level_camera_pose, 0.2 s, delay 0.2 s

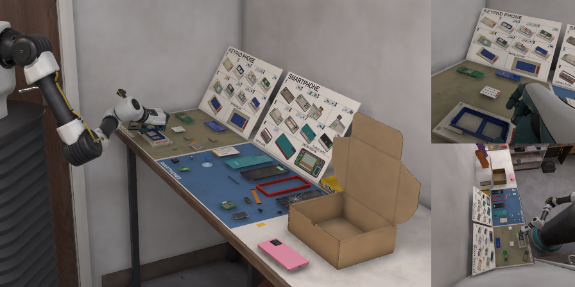R -220 898 2345, -3 85 52, 86 -24 45, 31, tips 16 15 107, 16 78 108, 6 44 73, -10 41 64, -22 39 57. Base. Camera 956, 0 38 93, 100 -1 0
R445725836497585552586476545031t500500500i500500500m500500500r500500500l500500500 B500500500

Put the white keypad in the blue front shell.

R446725837498585553586475544031t500501500i500499499m499500500r500500502l500500502
